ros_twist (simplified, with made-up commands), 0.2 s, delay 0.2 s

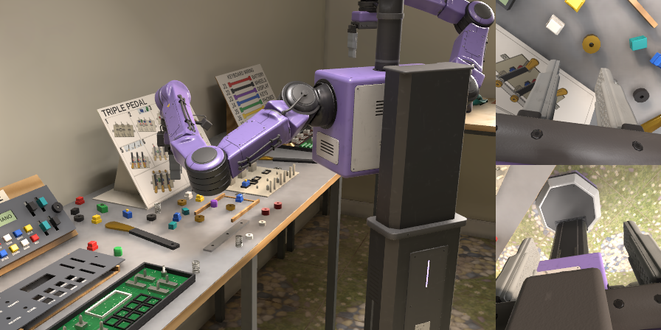R 333 -131 386, 0 0 -100, 0 -100 0, 94. L 310 487 92, 1 -1 -100, -94 35 -2, 40. Base. Camera -1207 917 597, 88 -37 -30, -39 -92 0

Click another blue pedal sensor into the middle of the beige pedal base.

right_twist: {linear: {x: 0.000, y: 0.000, z: 0.000}, angular: {x: 0.00, y: 0.00, z: 0.00}}
right_gripper: {position: 0.094}
left_twist: {linear: {x: -0.051, y: 0.203, z: 0.000}, angular: {x: 0.01, y: 0.00, z: 0.81}}
left_gripper: {position: 0.040}
cmd_vel: {linear: {x: 0.000, y: 0.000}, angular: {z: 0.00}}
